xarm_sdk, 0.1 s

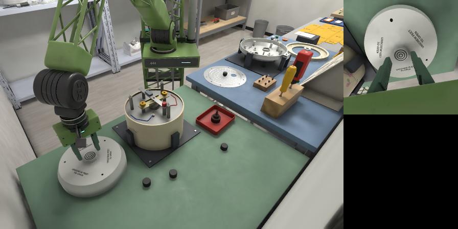R 927 -253 70, 0 0 -100, 62 -79 0, 48. Base. Camera 1347 -14 585, -75 4 -66, 5 100 0
arm.set_servo_cartesian([926.7, -252.6, 69.6, 179.9, 0.0, 38.2])
arm.set_gripper_position(392)
base.move(0.0, 0.0, 0.0)

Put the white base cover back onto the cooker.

arm.set_servo_cartesian([926.8, -251.6, 60.6, 179.9, 0.0, 38.2])
base.move(0.1, -0.1, 0.0)
